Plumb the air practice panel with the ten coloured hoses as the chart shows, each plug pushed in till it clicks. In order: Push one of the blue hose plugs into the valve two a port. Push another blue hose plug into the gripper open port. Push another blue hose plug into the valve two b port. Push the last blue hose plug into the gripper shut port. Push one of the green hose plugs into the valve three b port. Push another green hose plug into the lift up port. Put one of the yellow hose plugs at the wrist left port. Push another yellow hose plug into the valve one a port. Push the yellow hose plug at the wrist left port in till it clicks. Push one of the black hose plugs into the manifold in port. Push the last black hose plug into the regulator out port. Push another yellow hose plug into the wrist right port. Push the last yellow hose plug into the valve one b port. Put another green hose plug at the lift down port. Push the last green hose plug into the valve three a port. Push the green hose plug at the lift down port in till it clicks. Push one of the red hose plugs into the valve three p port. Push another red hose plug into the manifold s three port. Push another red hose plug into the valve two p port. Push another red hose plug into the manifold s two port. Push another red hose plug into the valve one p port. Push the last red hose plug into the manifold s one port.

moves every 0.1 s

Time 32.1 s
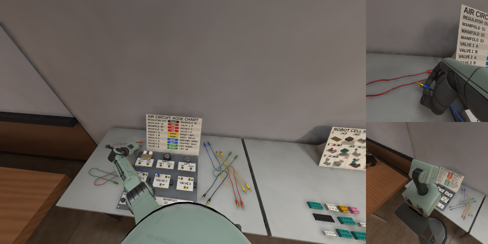C544 R400717394469591527557495582000t523542628i525567631m508555574r487552567e460649290 E503544

hold
R500499500
hold
hold
R501490499499499498500
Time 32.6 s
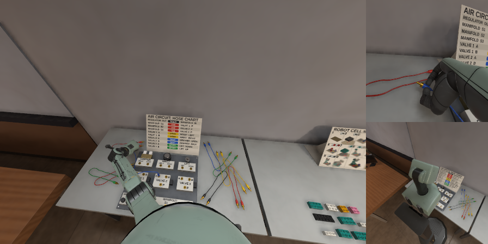C544 R400717394469591527557495582000t523542628i524567631m508554575r487552567e460649290 E503544

R502481497499498495500
R504480494498495490500t502509496i502491495
R507485491497493484500t502511495i502489494
R508488489496491479500t503513494i503487492r500500501
R508491487496489476500t503515493i503485491
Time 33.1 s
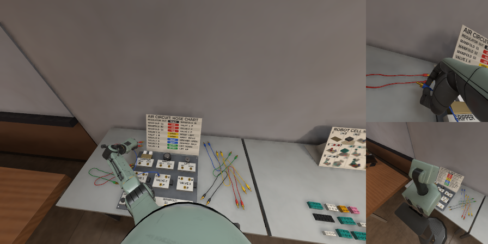C544 R404708390489597520545486588000t523542628i525567631m508554575r487552567e459649288 E503544

R509491486496489475500t503517492i503484490
R510491486495489475500t503519490i501481487
R510491485495489475500i502482488
R511492485495489474500t504517492i503484490r500500499
R511493485495488474500t504518491i503483489
